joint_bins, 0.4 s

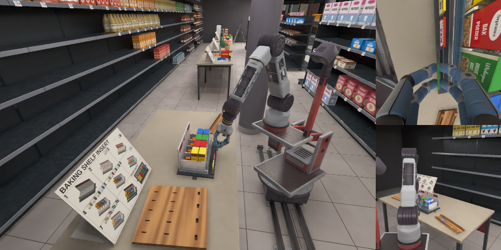R joints -7 24 119 -22 29 65, 806 14 76, 18 -16 -97, 74 -63 24, 0, tips 18 -7 147, 18 8 147, -18 7 146, -18 -8 146. Torso joints 368. Base. Camera 1408 766 747, -41 -77 -49, -87 48 -4

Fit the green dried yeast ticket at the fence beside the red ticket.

126 137 119 125 128 130 0 128 128 128 128 128 128 128 128 128 128 128 128 128 128 128 128
